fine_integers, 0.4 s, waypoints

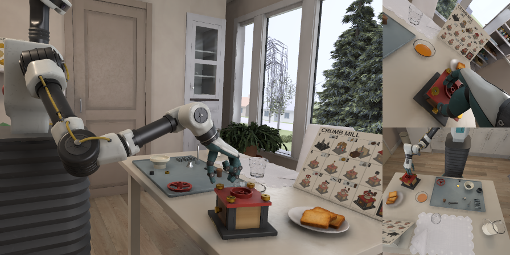R 513 -453 888, 0 -1 -100, 100 -8 0, 47, tips 14 16 124, 24 77 125, 7 77 125, -10 40 66, -21 39 60. Base. Camera 68 -1126 1143, 44 89 -12, 90 -44 3
51324,-45261,88849,23106,21233,-71,4682,1431,1560,12377,2378,7746,12522,675,7738,12503,-967,4006,6570,-2129,3913,5966,0,0,0

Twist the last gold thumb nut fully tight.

51894,-43528,88902,20764,23627,-3,4672,1442,1570,12379,2381,7740,12525,678,7731,12507,-976,4078,6504,-2101,3925,5916,14,8,3
